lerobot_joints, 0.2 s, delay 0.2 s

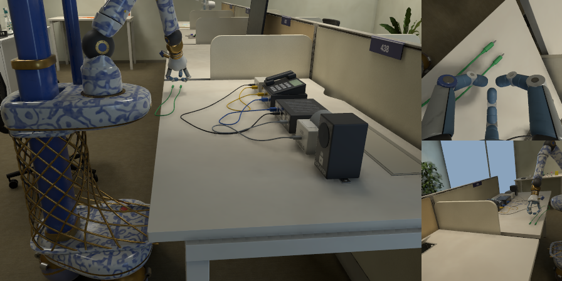R joints -25 31 22 125 96 8 -72, 347 392 806, 10 53 -84, 93 25 27, 17, tips 0 -16 133, 14 8 132, -14 9 133. Torso joints 458. Base. Camera 334 -1367 1195, 8 92 -37, 100 -9 0
{"j1.pos": -25.2, "j2.pos": 31.1, "j3.pos": 22.4, "j4.pos": 125.2, "j5.pos": 96.1, "j6.pos": 7.8, "j7.pos": -71.6, "grip.pos": 12, "thumb_x.pos": 0.0, "thumb_y.pos": -16.3, "thumb_z.pos": 132.6, "index_x.pos": 13.9, "index_y.pos": 8.3, "index_z.pos": 132.4, "middle_x.pos": -14.0, "middle_y.pos": 8.5, "middle_z.pos": 132.8, "t1.pos": 457.5, "forward.pos": 0.0, "left.pos": 0.0, "turn_left.pos": 0.0}

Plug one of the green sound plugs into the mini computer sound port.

{"j1.pos": -27.9, "j2.pos": 36.7, "j3.pos": 22.3, "j4.pos": 120.2, "j5.pos": 87.7, "j6.pos": 7.2, "j7.pos": -66.5, "grip.pos": 12, "thumb_x.pos": 0.0, "thumb_y.pos": -15.9, "thumb_z.pos": 132.4, "index_x.pos": 13.6, "index_y.pos": 7.9, "index_z.pos": 131.9, "middle_x.pos": -14.7, "middle_y.pos": 8.1, "middle_z.pos": 132.4, "t1.pos": 457.6, "forward.pos": 0.2, "left.pos": 0.0, "turn_left.pos": 0.0}
